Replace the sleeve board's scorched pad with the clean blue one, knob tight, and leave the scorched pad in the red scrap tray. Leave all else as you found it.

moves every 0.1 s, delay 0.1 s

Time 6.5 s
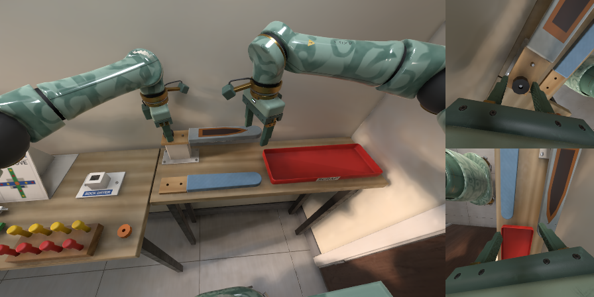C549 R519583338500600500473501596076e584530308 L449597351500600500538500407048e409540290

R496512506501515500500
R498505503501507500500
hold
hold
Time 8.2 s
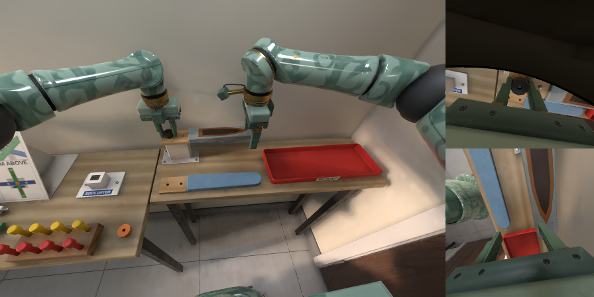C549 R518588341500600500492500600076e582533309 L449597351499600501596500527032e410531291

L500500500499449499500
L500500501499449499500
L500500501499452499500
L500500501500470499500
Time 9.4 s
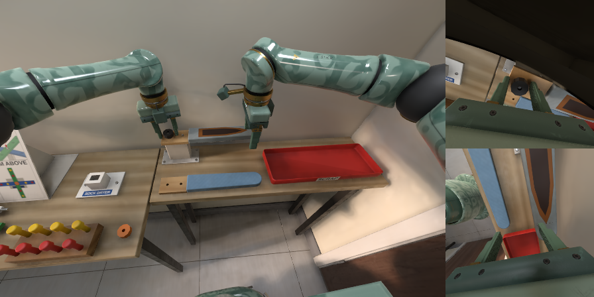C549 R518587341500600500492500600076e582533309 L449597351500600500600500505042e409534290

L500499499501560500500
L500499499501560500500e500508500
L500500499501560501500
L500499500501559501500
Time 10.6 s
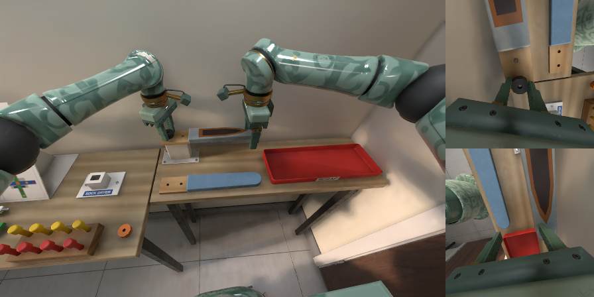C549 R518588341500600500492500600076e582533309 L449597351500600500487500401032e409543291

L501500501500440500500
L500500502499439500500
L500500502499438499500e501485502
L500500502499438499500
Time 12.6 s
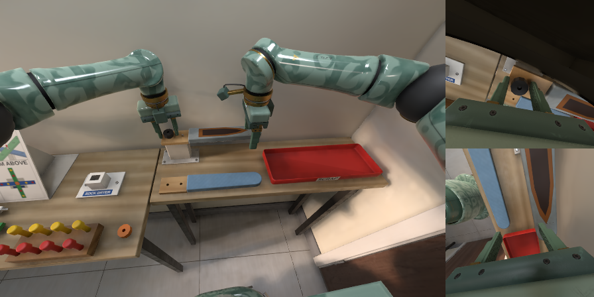C549 R518588341500600500492500600076e582533309 L449597351500600500600500504042e409534291

L500499499501559500500
L500499500501560501500e500508499
L500499500501560501500
L500500500501560500500
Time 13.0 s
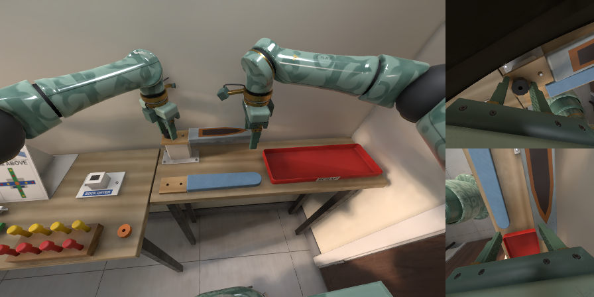C549 R518588341500600500492500600076e582533309 L449597351500600500566500425042e409538291

L500500499501560500500
L500500499501559500500
L500499499501555500500
L500499500501535501500
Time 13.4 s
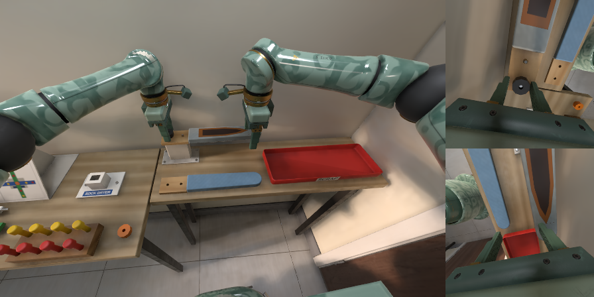C549 R518588341500600500492500600076e582533309 L449597351501600500484500401042e409544290

hold
L500500499500502500500
L500500499
hold
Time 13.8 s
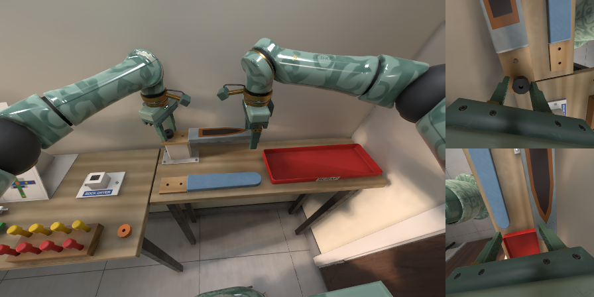C549 R518588341500600500492500600076e582533309 L449597351500600500463500407042e409544290

hold
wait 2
L500498499
hold
hold
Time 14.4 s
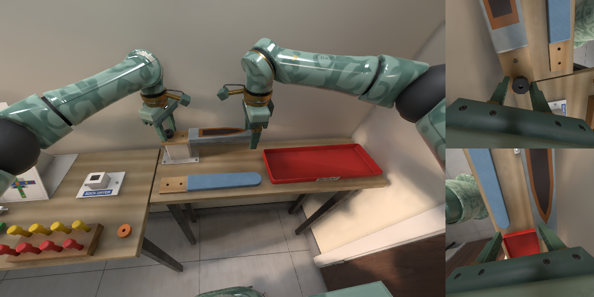C549 R518588341500600500492500600076e582533309 L449597351500600500463500407042e409544290

hold
L500500499500475500480
L500500499499450500500
L500500499499440500500
L501499500500440500500
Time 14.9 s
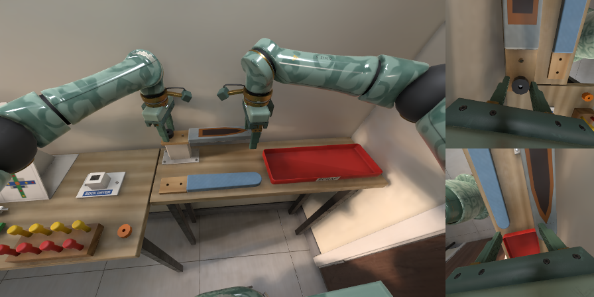C549 R518588341500600500492500600076e582533309 L449597351500600500510500400042e409541290

L500499500500440500500e499486500
L500499499499440499500
L499499500499440499500
L499499500499440500500
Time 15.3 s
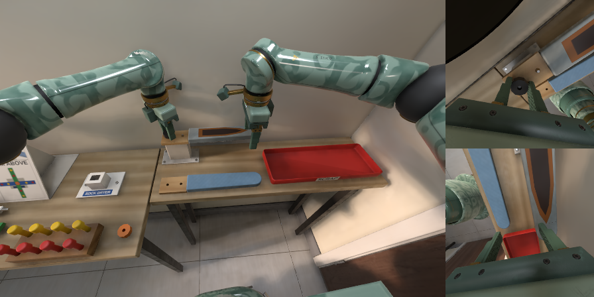C549 R518588341500600500492500600076e582533309 L449597351500600500584500446032e409536291

L499499499499441499500
L500500499499440499500
L500500499499440499500
L500500499499439499500e504484500
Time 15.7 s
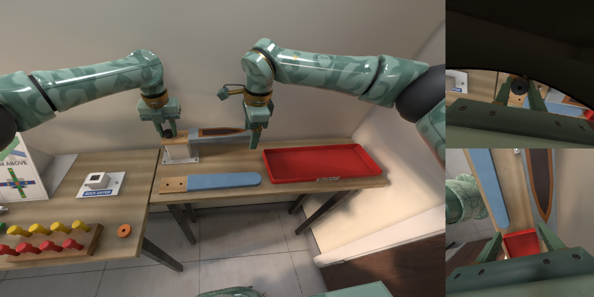C549 R518588341500600500492500600076e582533309 L449597351499600501595501531032e410531291

L500500499499440499500
L501500499499444499500
L501500500500465499500
L501500500500491499510
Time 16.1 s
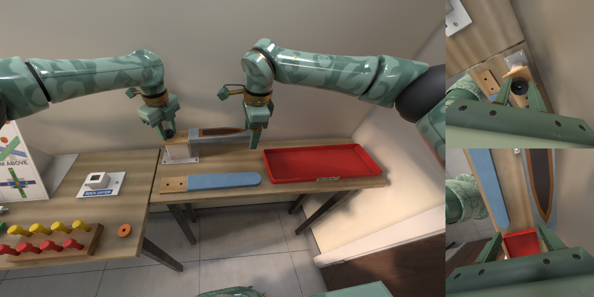C549 R518588341500600500492500600076e582533309 L449597351499600500541500591032e412526291

L501500500500523499500
L501500500500548499500
L500499500501558499500
L499499499501560500500
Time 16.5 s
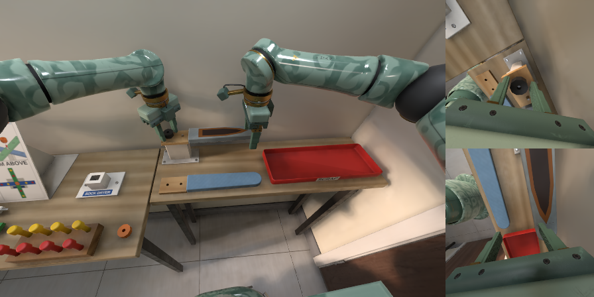C549 R518588341500600500492500600076e582533309 L449597351500600500575500567042e410530291

L500499499501560500500
L501499500501560500500e499510500
L500499500501560500500
L500499500501560501500
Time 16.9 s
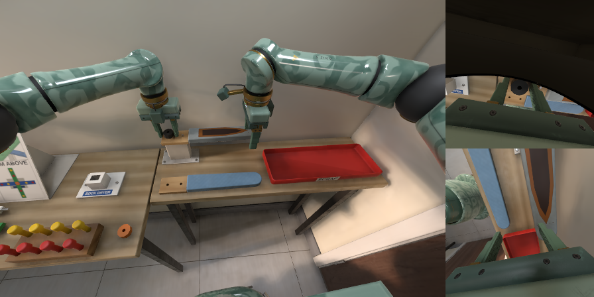C549 R518588341500600500492500600076e582533309 L449597351500600500598500483042e409535290

L500500500501560501500
L500500499501560500500
L500500499501560500500
L500499499501560501500
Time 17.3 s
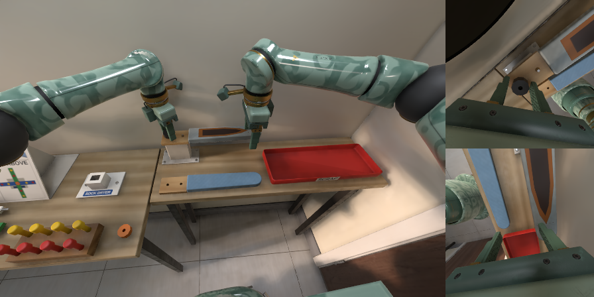C549 R518588341500600500492500600076e582533309 L449597351501600500548500412042e409541290

L500499500501560501500
L500499500501556501500e501507500
L500500499500535500500
L500500499500508500480
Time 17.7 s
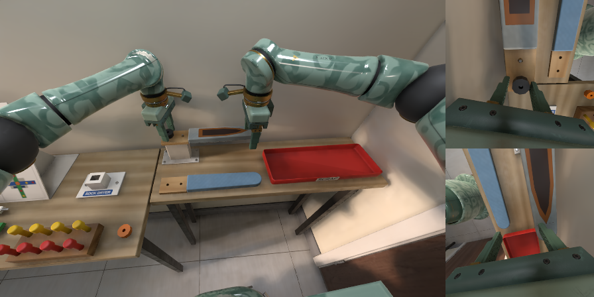C549 R518588341500600500492500600076e582533309 L449597351500600500467500405042e409544290

L500500499500477500500
L501499501500453500500
L501499501500442500500
L501499501500439500500
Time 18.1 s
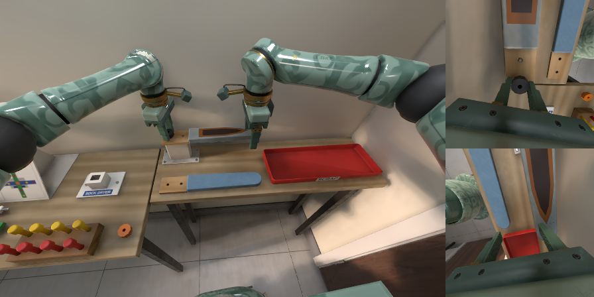C549 R518588341500600500492500600076e582533309 L449597351500600500508500400032e409541291

L501499501499438499500
L501499501499438499500
L501499501499439499500
L501499502499439499500
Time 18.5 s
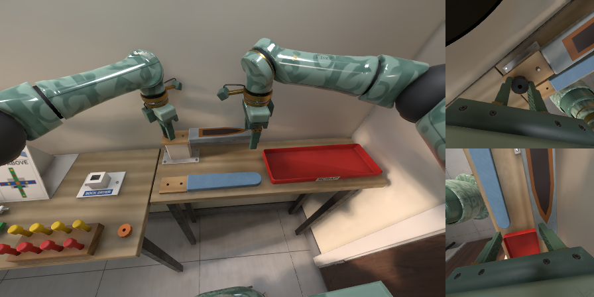C549 R518588341500600500492500600076e582533309 L449597350499600501584501445032e409536291

L500500502499439499500e503485501
L500500502499439499500
L500500502499439499500
L500500502500439499500
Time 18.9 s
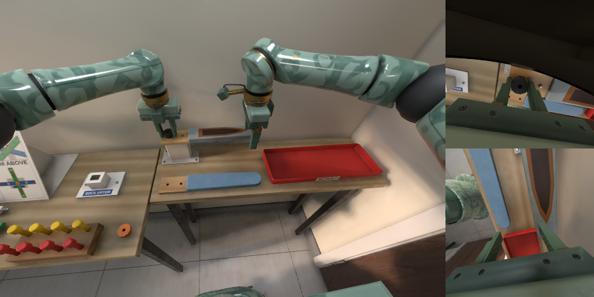C549 R518588341500600500492500600076e582533309 L449596350499600500595501530032e410530291

L500500502500438499500
L499500502500442499500
L499500502500464499500
L499500501501491499510
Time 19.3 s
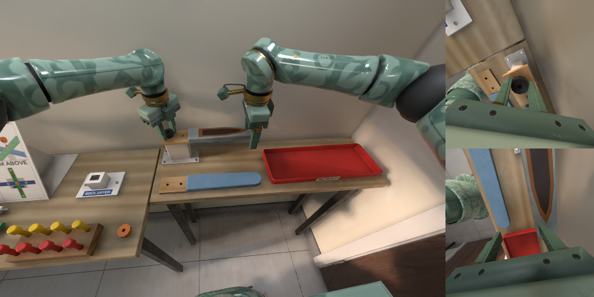C549 R518587341500600500492500600076e582533309 L449596350499600499542501591032e411526291

L499500501501521499500
L499500501501546499500
L499499500501558500500e497510500
L500499499501560500500
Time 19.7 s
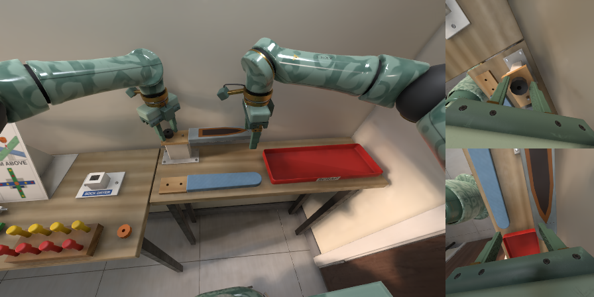C549 R518588341500600500492500600076e582533309 L449597351500600500575500566042e410529290

L501499500501560500500
L500500500501560501500
L500500500501560501500
L500499499500559500500
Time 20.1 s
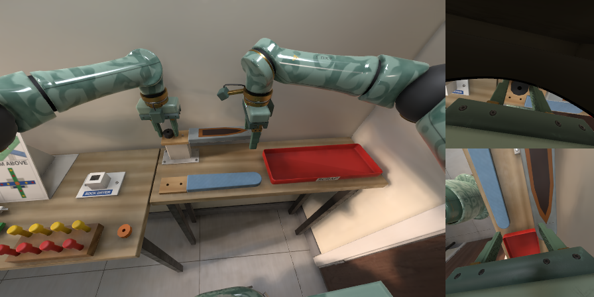C549 R518588341500600500492500600076e582533309 L449597351500600500598500483042e409535290

L500499499500560500500
L500500499501560500500e500508500
L500500500501560500500
L500499500501560501500
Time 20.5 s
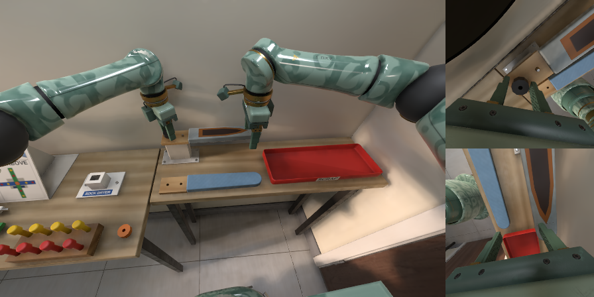C549 R518588341500600500492500600076e582533309 L449597351500600500547500412042e409540290

L501500499501559501500
L501499499501555500500
L500499499501535500500
hold
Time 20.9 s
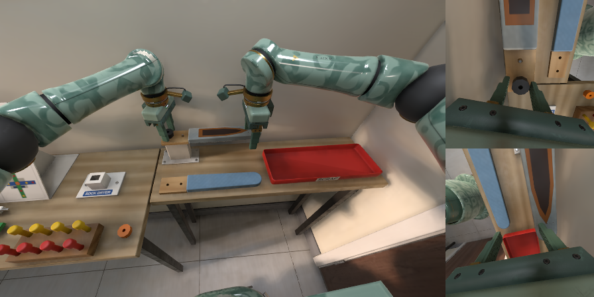C549 R518588341500600500492500600076e582533309 L449597351500600500468500405042e409544290

L500500500500502500500
hold
hold
hold
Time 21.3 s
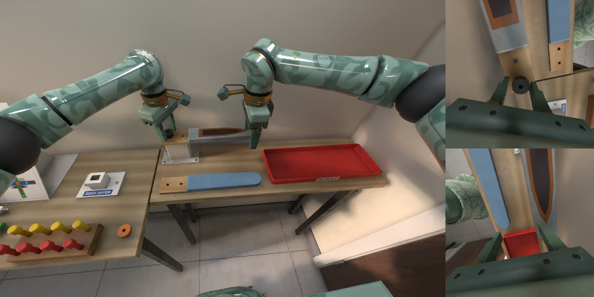C549 R518588341500600500492500600076e582533309 L449597351500600500463500407042e410544290

L500499499500475500480
L500499499500450500500
L500499499499440500500
L500499501499439499500
